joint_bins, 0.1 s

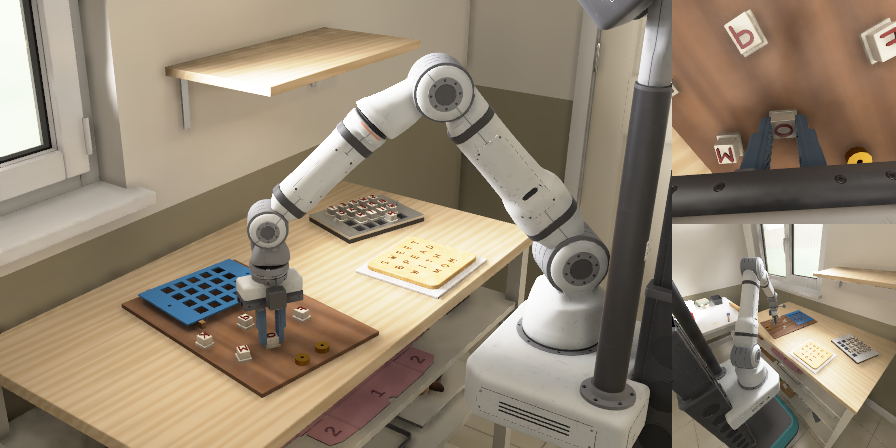R joints -38 33 101 0 45 71, 485 338 30, 1 0 -100, -53 -85 -1, 22. Torso joints 405. Base. Camera -370 1370 834, 52 -76 -40, -82 -57 0

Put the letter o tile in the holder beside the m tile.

128 127 127 128 130 128 0 128 128 128 128
